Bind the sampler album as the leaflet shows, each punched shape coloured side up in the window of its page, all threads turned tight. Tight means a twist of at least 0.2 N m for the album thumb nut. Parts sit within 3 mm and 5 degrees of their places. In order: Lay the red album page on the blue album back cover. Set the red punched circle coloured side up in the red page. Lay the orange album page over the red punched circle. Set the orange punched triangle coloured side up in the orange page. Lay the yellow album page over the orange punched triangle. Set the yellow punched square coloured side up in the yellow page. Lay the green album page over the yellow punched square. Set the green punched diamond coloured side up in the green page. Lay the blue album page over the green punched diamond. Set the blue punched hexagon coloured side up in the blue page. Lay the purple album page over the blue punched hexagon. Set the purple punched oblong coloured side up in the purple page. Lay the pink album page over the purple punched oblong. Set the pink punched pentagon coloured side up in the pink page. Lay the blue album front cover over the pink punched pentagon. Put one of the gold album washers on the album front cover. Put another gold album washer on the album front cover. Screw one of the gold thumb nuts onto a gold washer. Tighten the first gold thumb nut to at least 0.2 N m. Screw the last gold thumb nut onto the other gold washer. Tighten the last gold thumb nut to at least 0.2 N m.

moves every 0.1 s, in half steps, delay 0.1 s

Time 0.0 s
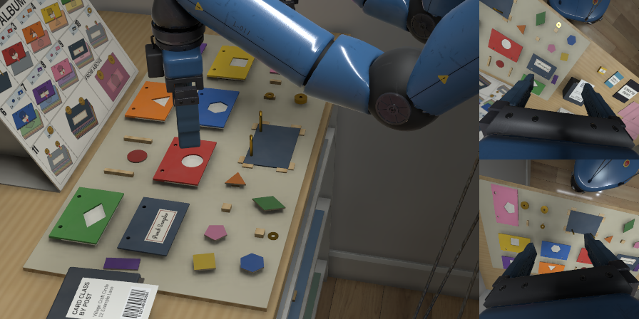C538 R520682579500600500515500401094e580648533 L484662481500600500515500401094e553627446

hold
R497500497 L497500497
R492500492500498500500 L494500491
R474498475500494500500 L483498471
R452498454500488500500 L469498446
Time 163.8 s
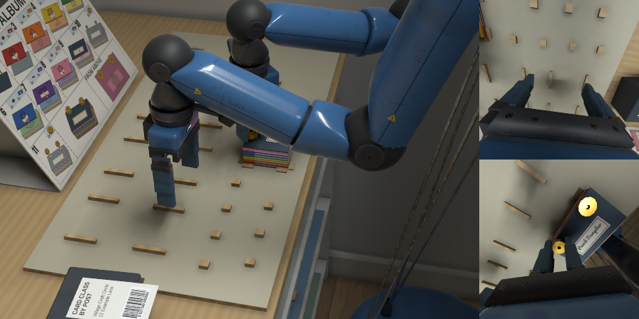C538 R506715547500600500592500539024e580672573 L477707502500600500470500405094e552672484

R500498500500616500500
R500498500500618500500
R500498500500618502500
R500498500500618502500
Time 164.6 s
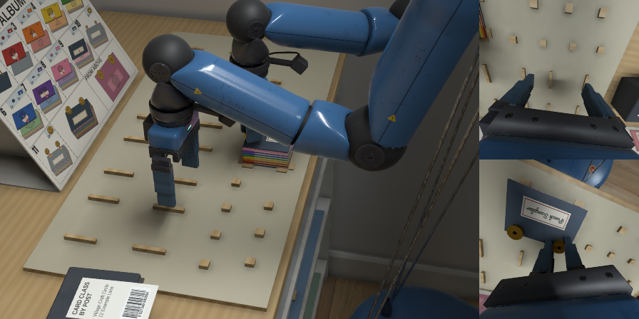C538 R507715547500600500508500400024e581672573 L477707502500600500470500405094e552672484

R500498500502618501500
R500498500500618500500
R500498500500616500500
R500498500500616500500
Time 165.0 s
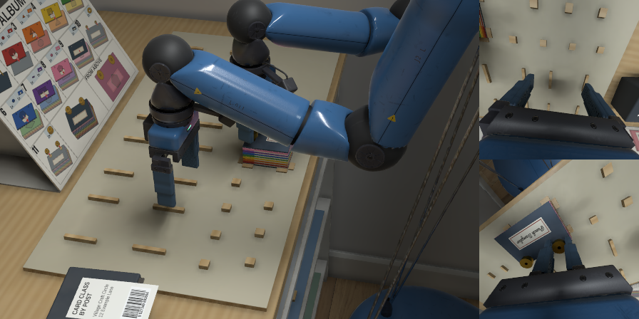C538 R507716547500600499427500431024e581672573 L477707502500600500470500405094e552672484

R500498500502618500500
R500498500502618500500
R500498500500616500500
R500498500500618500500
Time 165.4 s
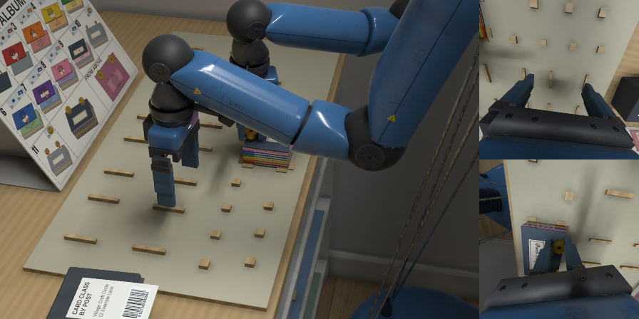C538 R507716546500600500400500502024e581672573 L477707502500600500470500405094e552672484

R500498500500614500500
R500498500500592500500
R500498500500566500510
R500498500500536500508
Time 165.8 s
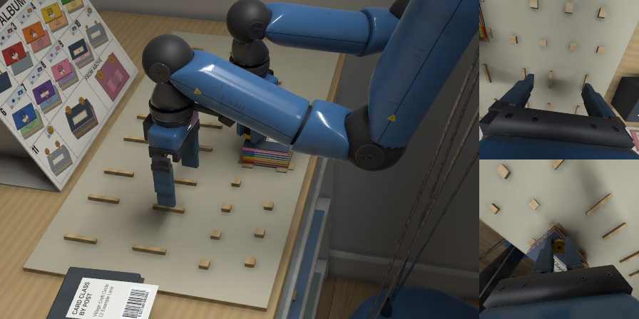C538 R506716547500600500433500574024e581672573 L477707502500600500470500405094e552672484

hold
hold
hold
hold
R502500500500474500500
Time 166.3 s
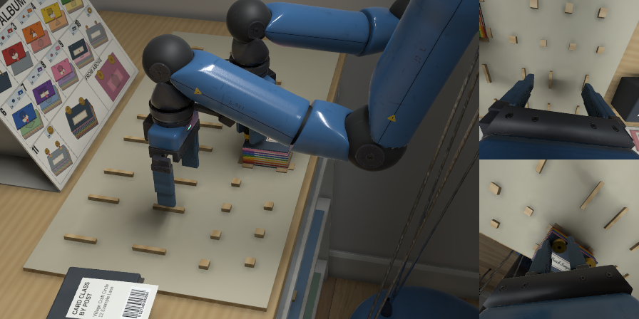C538 R506715547500600500445500584032e581672573 L477707502500600500470500405094e552672484

R502500500500446500500
R500500500500416500500
R500498500502394500500
R502498500502386500500
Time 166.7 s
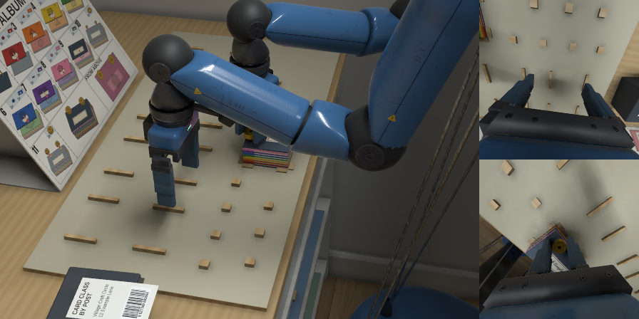C538 R506715546500600500418500557032e581672573 L477707502500600500470500405094e552672484

R502500500500384500500
R500500502500382498500
R500500502500382498500
R500500500500382500500
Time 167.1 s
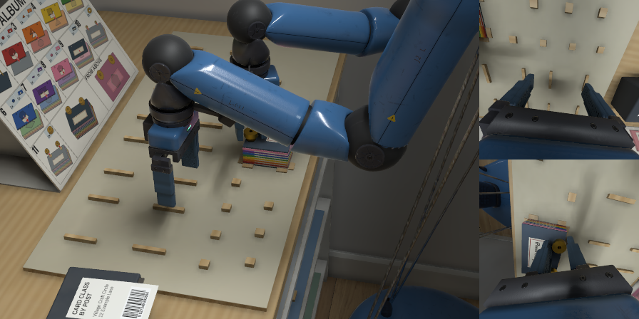C538 R507715547500600500404500473032e581672573 L477707502500600500470500405094e552672484

R500500500500384500500
R500498500500384500500
R500498500500382500500
R502500500500382500500
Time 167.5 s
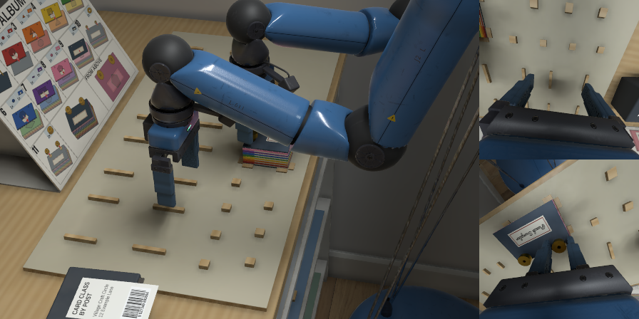C538 R507715547500600500460500408032e580672573 L477707502500600500470500405094e552672484

R502500500500384500500
R500500500500382500500
R500500500500382500500
R500498500500384500500
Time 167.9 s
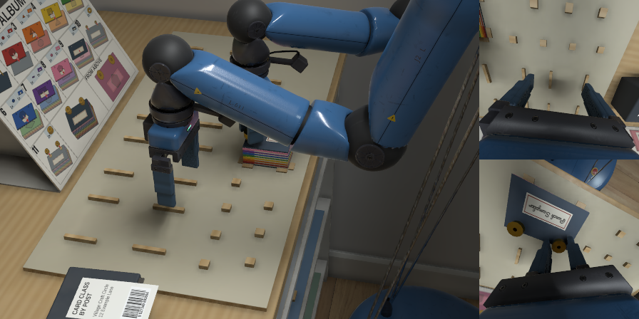C538 R507715547500600500547500411032e581672573 L477707502500600500470500405094e552672484

R500498500500384500500
R500500500500382500500
R500500500500382500500
R500500500500382500500
